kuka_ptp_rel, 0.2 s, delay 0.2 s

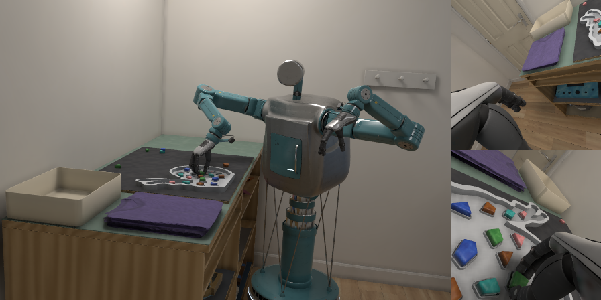R joints 116 30 -116 113 55 -69 98, 542 -113 889, 0 0 -100, 100 -7 0, 19, tips 15 29 125, 24 63 126, 7 63 125. L joints 114 104 -67 126 94 -86 23, 369 441 1080, 0 0 -100, -100 0 0, 96, tips 15 12 123, 21 -106 124, 4 -106 125. Torso joints 228. Base. Camera 1696 1480 1406, -61 -76 -21, -79 62 5

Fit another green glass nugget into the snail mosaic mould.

R: PTP_REL {A1 -0.14, A2 -0.02, A3 -0.04, A4 0.00, A5 -0.17, A6 0.01, A7 0.09}
R: GRIP(4.5)
